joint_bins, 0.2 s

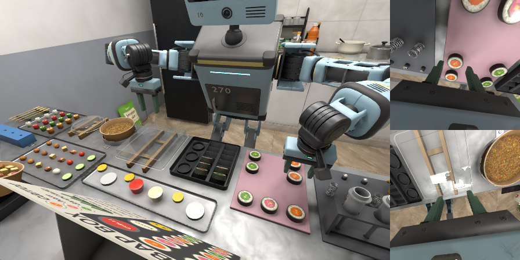R joints 141 61 -93 125 105 -95 65, 412 -261 953, 1 0 -100, 0 -100 0, 56. L joints 129 54 -100 102 -76 95 -132, 471 296 859, -26 -1 -97, 1 -100 1, 53. Torso joints 332. Base. Camera 948 187 1273, -76 -36 -54, -40 92 -5

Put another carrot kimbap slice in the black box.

128 128 128 128 128 128 128 129 128 128 128 128 128 128 128 124 128 128 128 128
